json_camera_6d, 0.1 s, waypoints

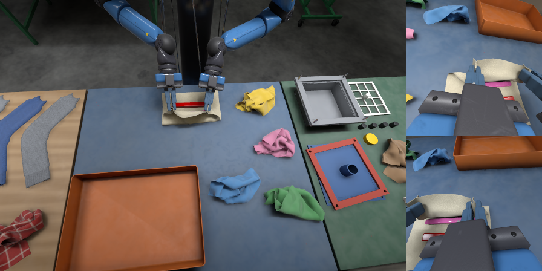R -123 -110 706, 6 98 20, -97 11 -22, 10. L 17 -111 723, -15 97 18, -99 -14 -10, 2. Base. Camera 704, 6 -39 -92
{"right": {"position": [-0.123, -0.110, 0.706], "rotation": [0.239, 0.177, -0.955, -0.969, 0.108, -0.222], "gripper": 0.010}, "left": {"position": [0.017, -0.111, 0.723], "rotation": [0.068, 0.192, -0.979, -0.986, -0.138, -0.096], "gripper": 0.002}, "base": [0.000, 0.000, 0.000]}

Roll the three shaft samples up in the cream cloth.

{"right": {"position": [-0.123, -0.111, 0.712], "rotation": [0.240, 0.152, -0.959, -0.968, 0.114, -0.224], "gripper": 0.005}, "left": {"position": [0.016, -0.112, 0.726], "rotation": [0.059, 0.170, -0.984, -0.986, -0.145, -0.085], "gripper": 0.000}, "base": [0.000, 0.000, 0.000]}
